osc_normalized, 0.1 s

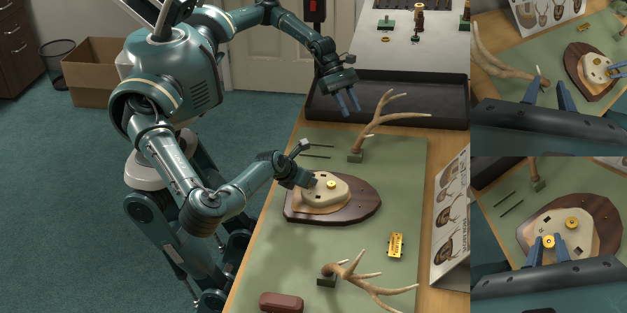R 403 -18 87, 34 62 -70, 88 -48 0, 23. L 482 225 169, 49 -49 -72, -70 -71 1, 33. Base. Camera 682 -1246 1118, -30 75 -60, 95 30 -10

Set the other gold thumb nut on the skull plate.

[0.002, -0.001, 0.000, -0.007, 0.001, 0.000, 0.32, 0.000, 0.000, 0.000, 0.000, 0.000, 0.000, 0.41, 0.000, 0.000, 0.000]
